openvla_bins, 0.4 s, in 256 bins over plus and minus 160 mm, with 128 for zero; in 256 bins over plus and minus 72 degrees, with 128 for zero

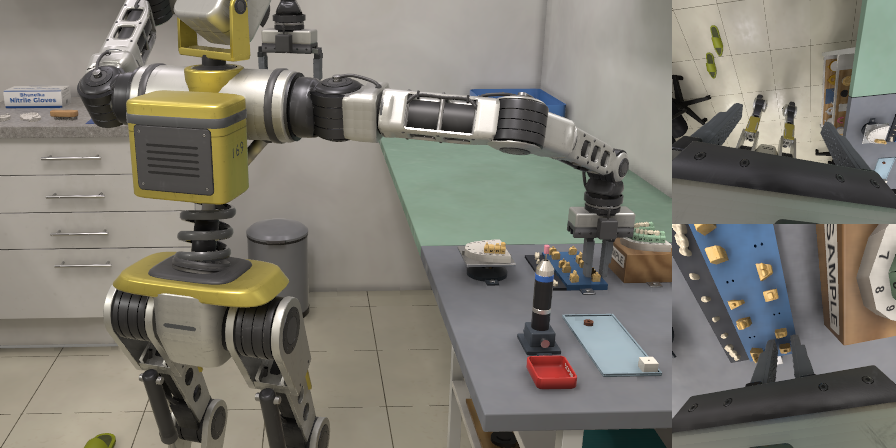R 497 88 1545, 0 95 32, 100 -1 3, 20. L -98 -299 1752, 1 95 32, 95 9 -29, 110. Base. Camera 612, 0 -95 -32

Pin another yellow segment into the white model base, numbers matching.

128 130 129 128 128 128 46 128 128 128 128 128 128 255 128 128 128
